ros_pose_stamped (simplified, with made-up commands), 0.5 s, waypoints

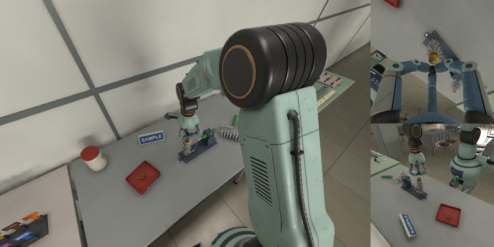R 470 13 189, -2 0 -100, 53 -85 -1, 11, tips 0 -13 131, 12 7 131, -11 6 131. Base. Camera 47 182 754, 65 -24 -73, -35 -94 0
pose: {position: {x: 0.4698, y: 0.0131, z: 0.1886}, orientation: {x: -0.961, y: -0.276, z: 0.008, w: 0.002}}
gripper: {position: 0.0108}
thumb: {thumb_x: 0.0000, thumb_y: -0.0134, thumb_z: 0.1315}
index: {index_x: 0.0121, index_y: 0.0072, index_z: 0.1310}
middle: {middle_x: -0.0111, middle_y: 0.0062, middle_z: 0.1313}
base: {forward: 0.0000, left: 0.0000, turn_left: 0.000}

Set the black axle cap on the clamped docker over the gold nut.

pose: {position: {x: 0.4753, y: 0.0142, z: 0.1796}, orientation: {x: -0.962, y: -0.274, z: 0.005, w: 0.002}}
gripper: {position: 0.0000}
thumb: {thumb_x: 0.0000, thumb_y: -0.0101, thumb_z: 0.1287}
index: {index_x: 0.0070, index_y: 0.0045, index_z: 0.1277}
middle: {middle_x: -0.0057, middle_y: 0.0038, middle_z: 0.1278}
base: {forward: -0.0007, left: 0.0003, turn_left: 0.000}
